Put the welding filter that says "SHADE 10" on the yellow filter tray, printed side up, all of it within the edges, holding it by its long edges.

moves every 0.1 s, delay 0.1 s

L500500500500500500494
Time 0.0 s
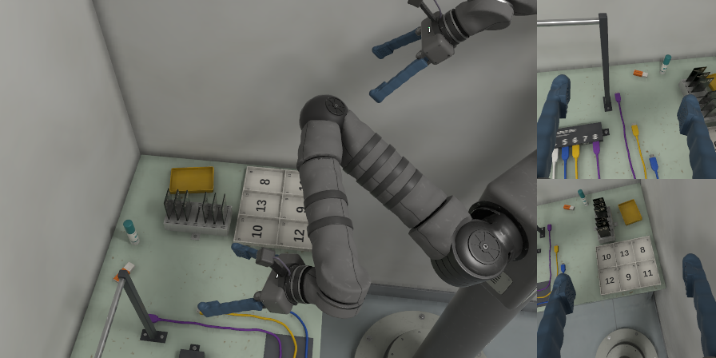C553 R557682465433573511516500599124e683620467 L477720365419550530538507592124e528678428

R500490498e502501504 L497506503501500500500
R500474495500500502500e504502510 L493514507503499499482
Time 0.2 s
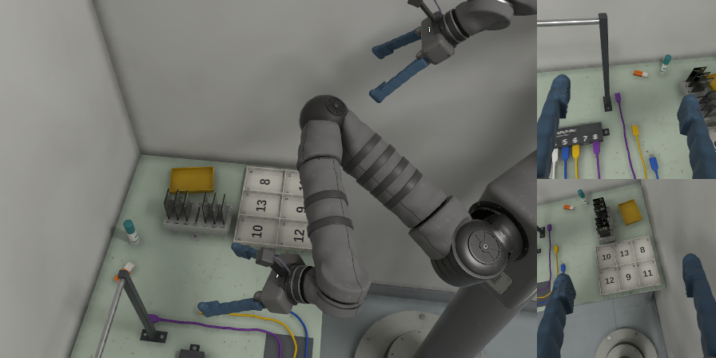C553 R557682465433573511516500599124e683620467 L477720365419550530538507592124e528678428

R500455492500500503500e505504517 L486526515505498499500
R500441490501500503500e503506521 L481536522508497498467
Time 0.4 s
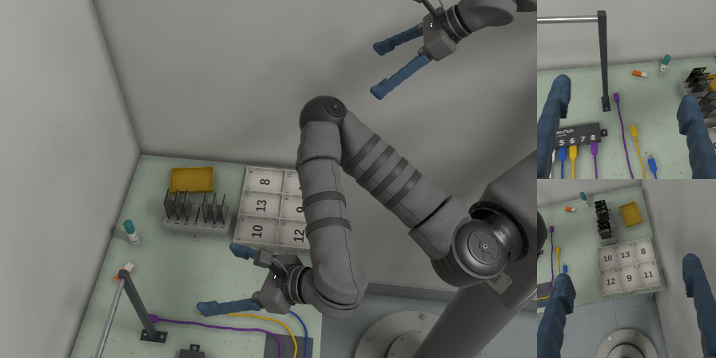C553 R557679465432573511516500599124e683621468 L476722366419550531538506592123e528679429

R500432490500500504500e498507522 L478544530510496497500
R501430497499500504500e493508522 L478548541510496496481
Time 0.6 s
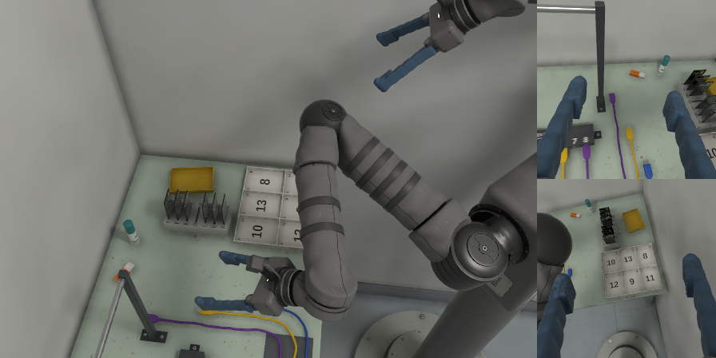C553 R557667459431571512515498599124e684621470 L472729368419549532537500593090e528682431

R501510512499500500500 L507487500496501501500
hold
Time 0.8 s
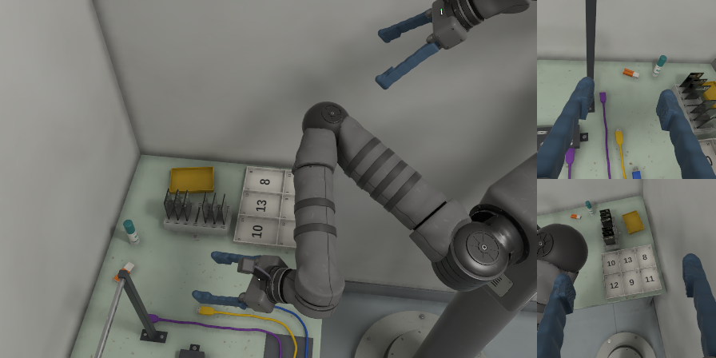C553 R557667460431571513516497599124e684621470 L468736375419549533535494593071e530687435

R501509509
R500509509498500500500
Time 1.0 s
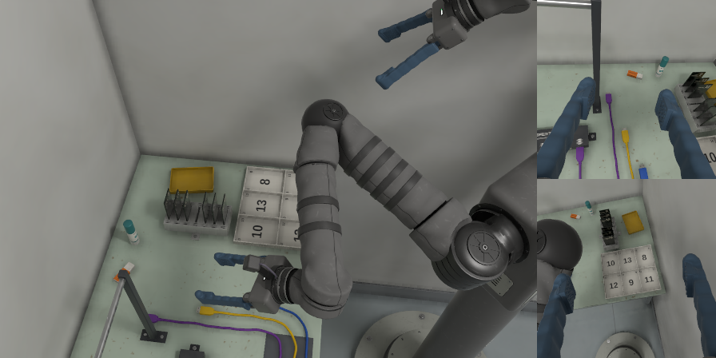C553 R557667460431571513515497599124e684621470 L472729369419549532536500593071e529684433

hold
R500501506499500500500
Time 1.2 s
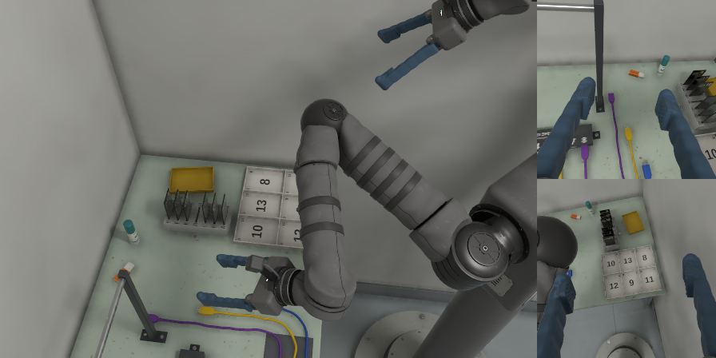C553 R557667460431571513515497599124e684621470 L473728368419549532537501593071e529682432

L500499504
hold
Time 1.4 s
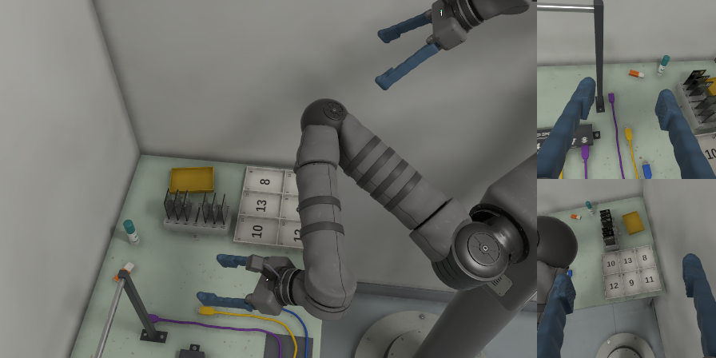C553 R557667459431571513515497599124e684621470 L473728368419549532537501593071e529682431

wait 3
R500501505
Re501498494
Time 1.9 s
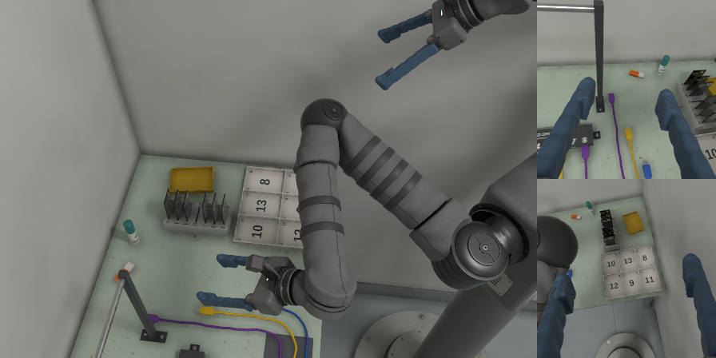C553 R557667459431571513515497599124e684621470 L473728368419549532537501593071e528682431

R500501505500500500500
R500501505500500500500e502497490
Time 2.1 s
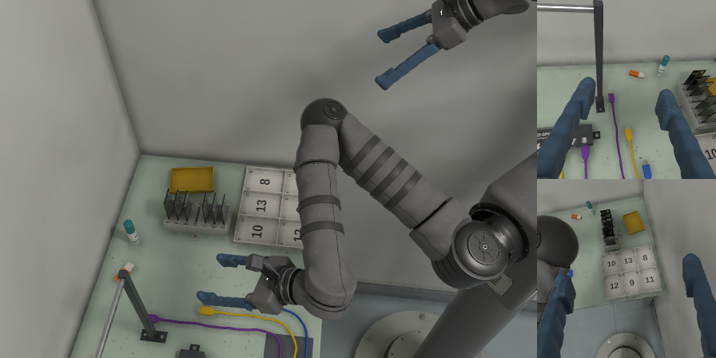C553 R556667460431571512515498599124e684621469 L473728369419549531537501593071e528682431

hold
L500500499
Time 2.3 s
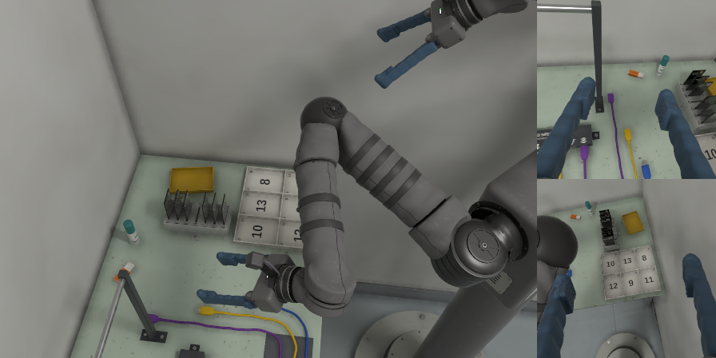C553 R557667461431571512515498599124e684621468 L473727369419549531537502593071e528682431

hold
hold
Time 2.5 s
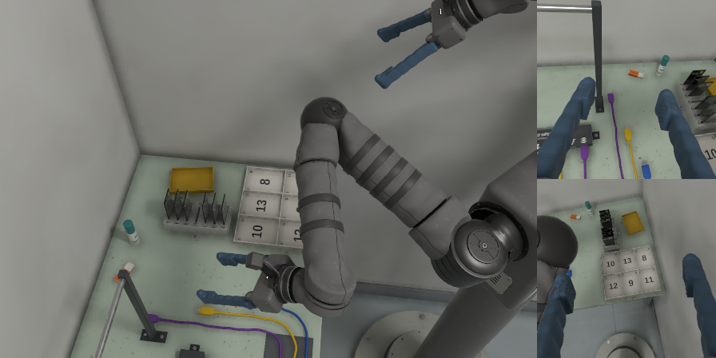C553 R556667461431571512515497599124e684620467 L473728369419549531537501593071e528682431

R500499499
R497494498501500500500 L500500500
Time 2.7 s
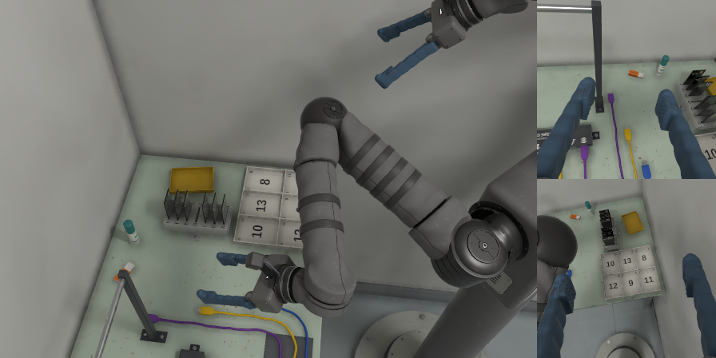C553 R557667461431571512515497599124e684620467 L473727369419549531537501593071e528682431

R492485495503501500500e491500497
R487472490504501501500e484500495
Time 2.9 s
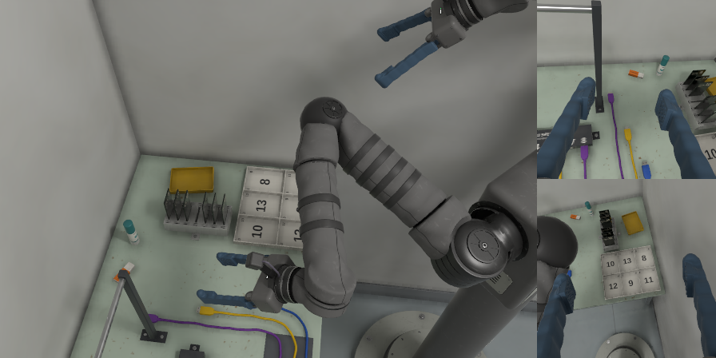C553 R556666461431571513515497599124e684620467 L473727369419549531537502593071e528682431

R482460485505503501500e476501493
R480450481505504502500e471502490
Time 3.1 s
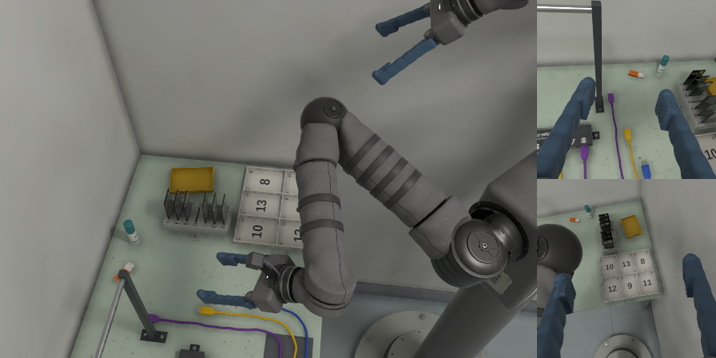C553 R554662459431570515516495599124e682620466 L473727369419549531537502593071e528682431

R480444477504506503500e467503487
R483442476502507503500e465504486
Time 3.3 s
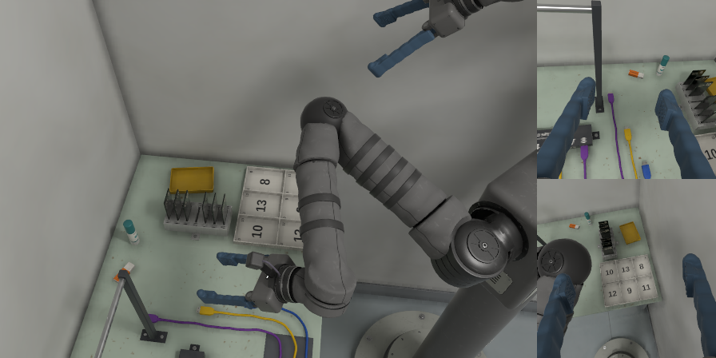C553 R551653456430569519518492598124e677621465 L473727369419549531537502593071e528682431

R487445477500508504500e466505486
R491451480497508503500e469506487
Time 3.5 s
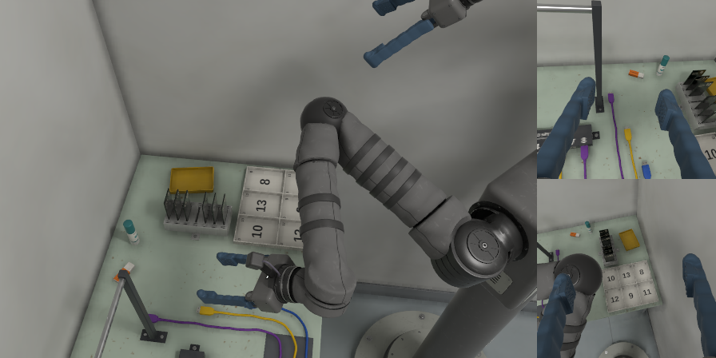C553 R548644452430568522522491597124e672621462 L473727369419549531537502593071e528682431

R495461484496508503500e473506489
R497471489495507502500e479505492
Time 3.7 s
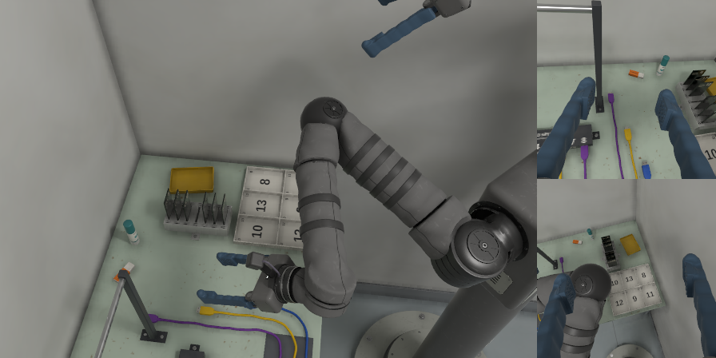C553 R546636448430567524527493596124e666622460 L473727369419549531537502593071e528682431

R499482493e487504495
Re493502498
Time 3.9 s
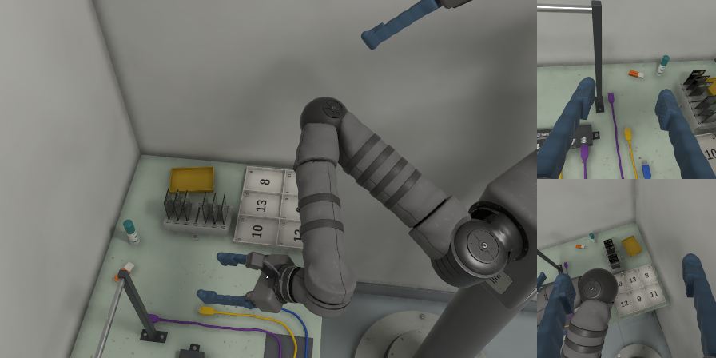C553 R546632447431567525530495595124e662623458 L473727369419549531537502593071e528682431

R500496498499501501500
hold
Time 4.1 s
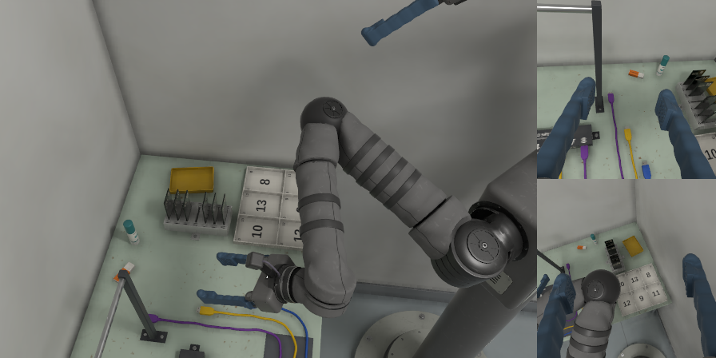C553 R546630446431568525532497595124e660623458 L473727369419549531537502593071e528682431

hold
R500500500
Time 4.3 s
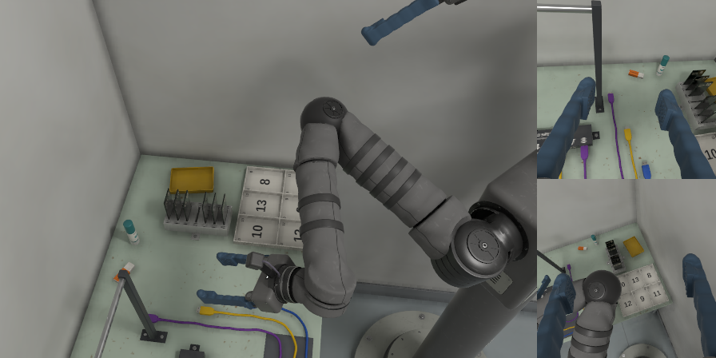C553 R546630446430567525532498595124e660624458 L473727369419549531537501593071e528682431

hold
Le502493499
Le506479496
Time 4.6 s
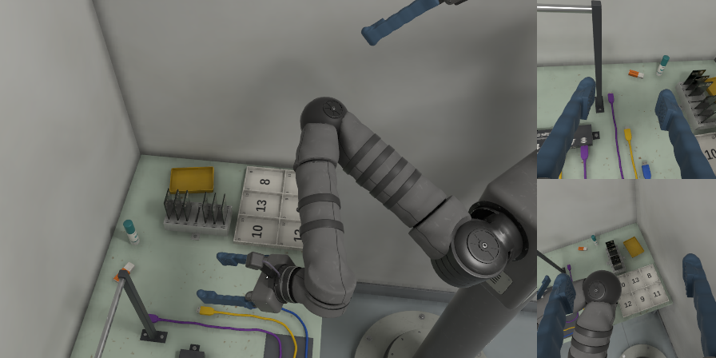C553 R546630446430567525532498595124e661623458 L473727369419549531537502593071e528682431

Le510467492
Le512459489
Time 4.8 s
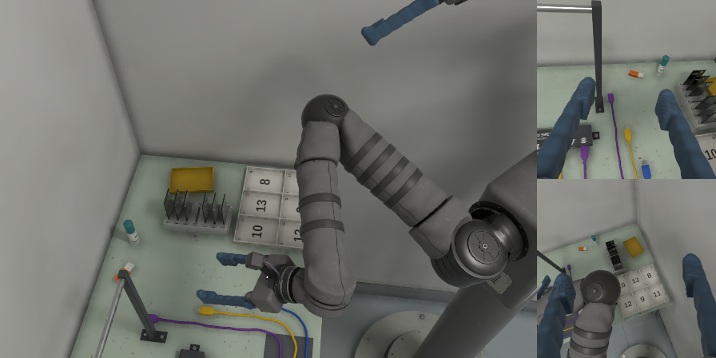C553 R546630446430567525532498595124e661623458 L473728369419549531537501593071e529680431

Le514456486
Le516455484
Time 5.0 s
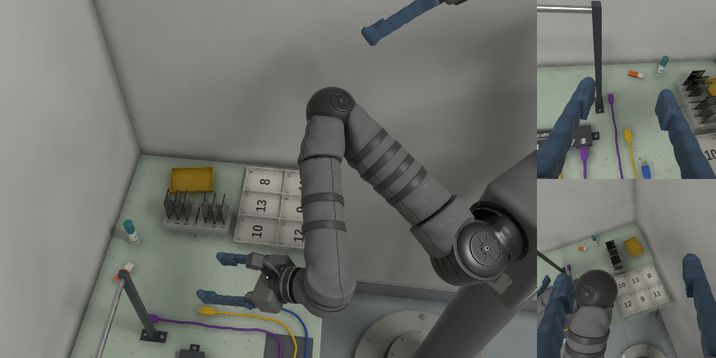C553 R546630446430567525532498595124e661623458 L473727369419549532537501593071e531673429

Le517455481
L500500501e518457479
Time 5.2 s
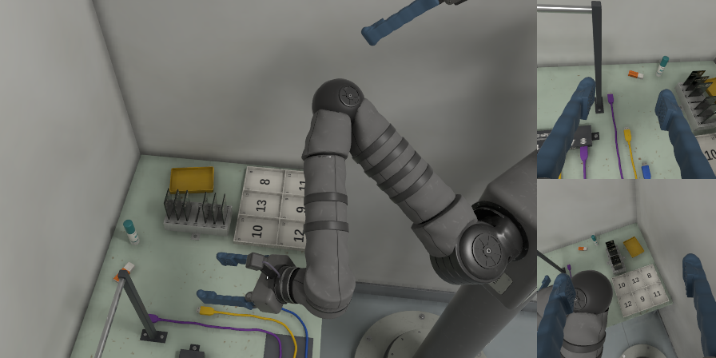C553 R546630446430567525532498595124e661623458 L473728369419549532537501593071e533666426

L497507505501499499500e512470484
L492515511503498498500
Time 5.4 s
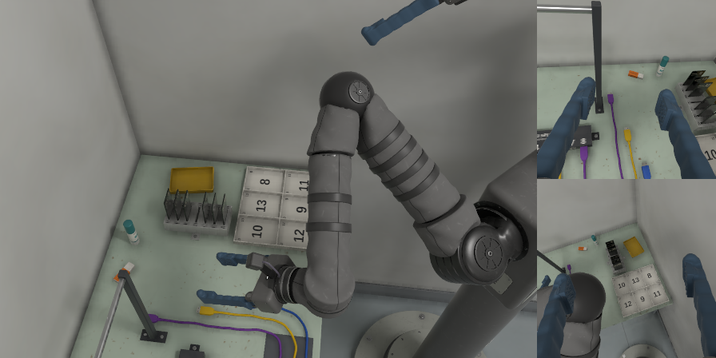C553 R546630446430567525532498595124e661623458 L472728369419549532537501593071e536658423

L486527520506497498500
L481537529508497497500
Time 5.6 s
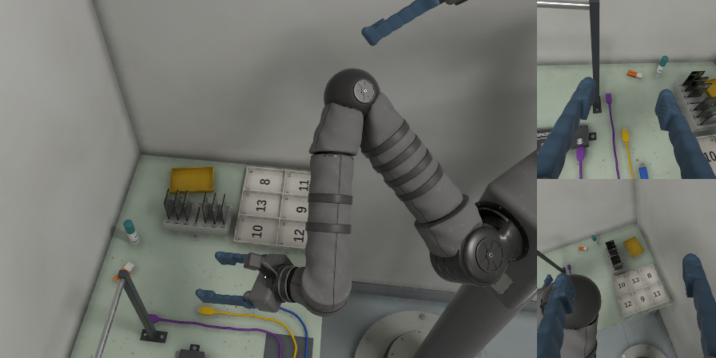C553 R546630446430567525532498595124e661623458 L471730371419549532536499593071e537655421

L479543538510496496500
L479546545510495495500e500525523
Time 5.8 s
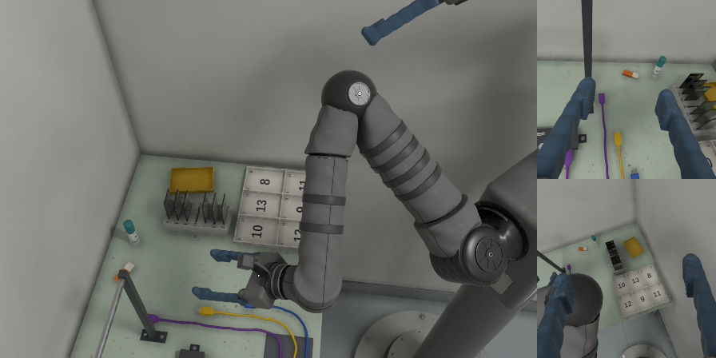C553 R546630446430567525532498595124e661623458 L468736376419548533534494594071e536657422

L482543552509494494500e510526533
L485540558507494493500e521527542
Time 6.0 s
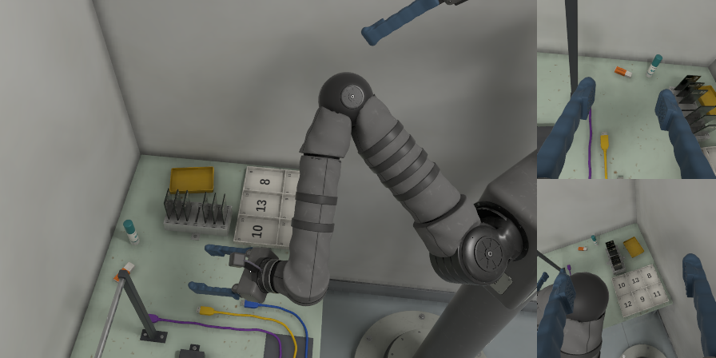C553 R546630446430567526532497595124e661623458 L464744384419549533531488594071e536660424

L489534562503494491500e535525549
L491529566500494490500e547524552
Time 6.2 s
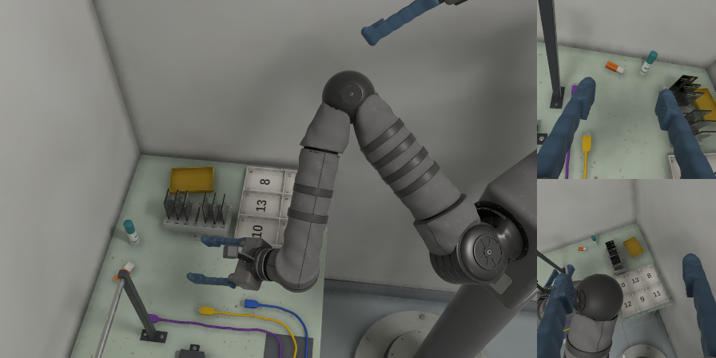C553 R546630446430567526532497595124e661623458 L462750393420551533528483594071e538665430

L493523568496494490500
L495518570493494489500
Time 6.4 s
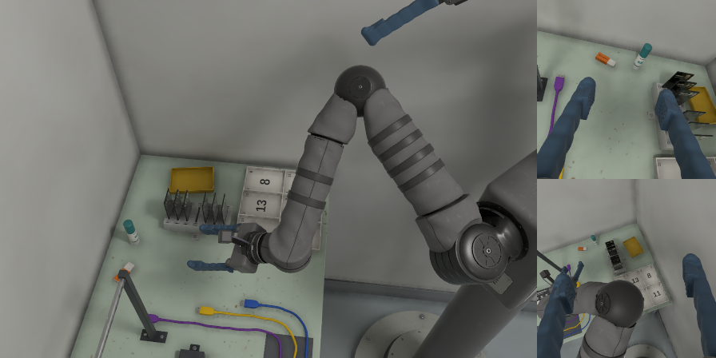C553 R546630446430567526532497595124e661623458 L460755404422555530524481595071e544668439

L495513570490495489500
L494510570488495489500
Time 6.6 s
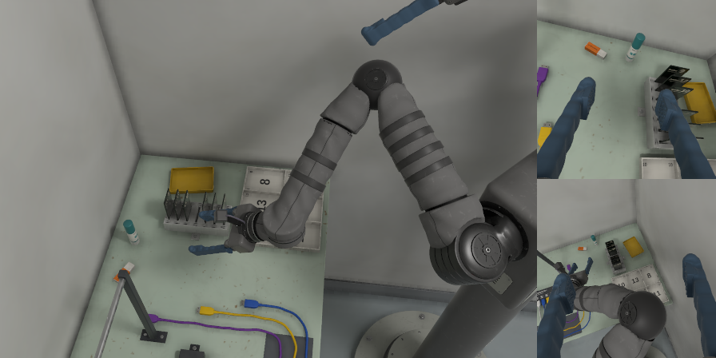C553 R546630446430567526532497595124e660623458 L459758415425561526520483597071e554672447

L493507566488495491500e538493511
L493503561488495492500e523484500
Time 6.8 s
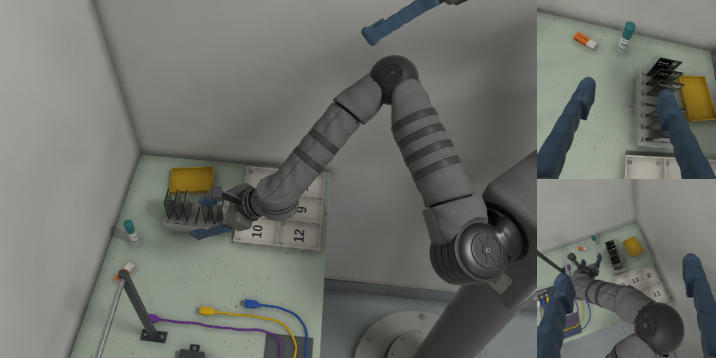C553 R546630446430567526532497595124e660623458 L458760427429567520516488598071e563673451

L493500550490495494500e509479493
L494498539492496496500e499478488
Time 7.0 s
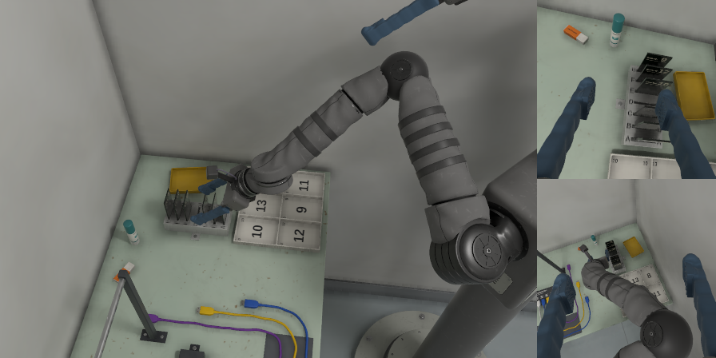C553 R546630446430567526532497595124e661623458 L457761437432572513513494599071e568671452

L495498525495498498500e495484490
hold
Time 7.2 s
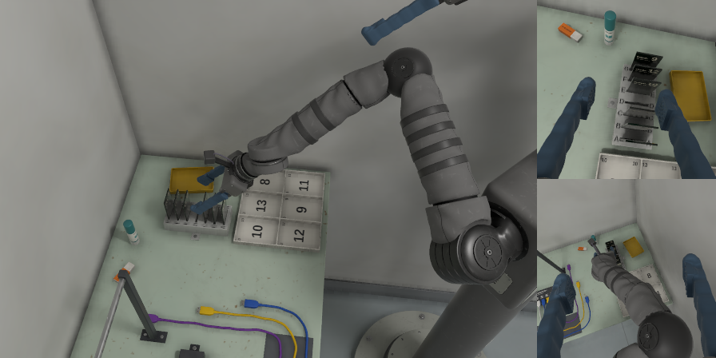C553 R546630446430567525532497595124e661623458 L456761443433574508510498599071e568667450

hold
hold
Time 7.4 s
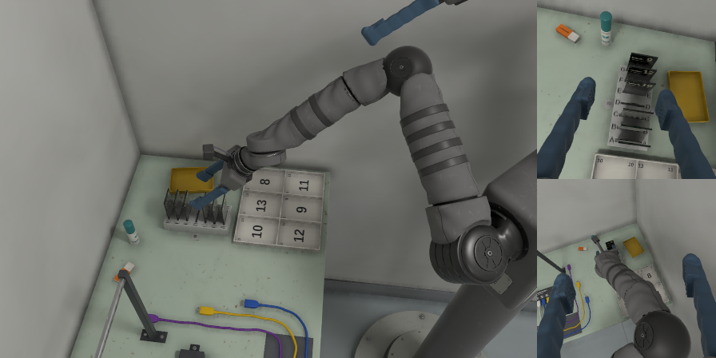C553 R546630446430567525532498595124e661623458 L456760445433574507510499599071e568665449

hold
L500500500
L498504502
L495514506499500499500
